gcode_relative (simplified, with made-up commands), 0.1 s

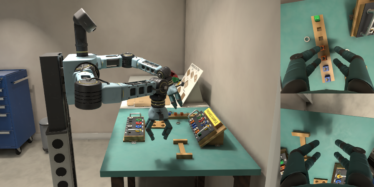R 364 -390 112, 0 0 -100, -99 11 0, 38, tips 18 -27 131, 19 27 131, -19 26 131, -19 -26 131. L 613 50 94, 37 -17 -91, -39 -92 1, 33, tips 19 25 131, 19 -24 131, -19 -24 131, -19 24 131. Base. Camera 115 -1324 561, 18 95 -26, 98 -19 -3

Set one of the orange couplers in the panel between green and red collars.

T1 G91 G1 X0.0 Y0.0 Z0.0 A0.0 B0.0 C0.0 S37.8
T2 G91 G1 X6.9 Y0.9 Z-6.6 A0.0 B0.0 C1.8 S32.9
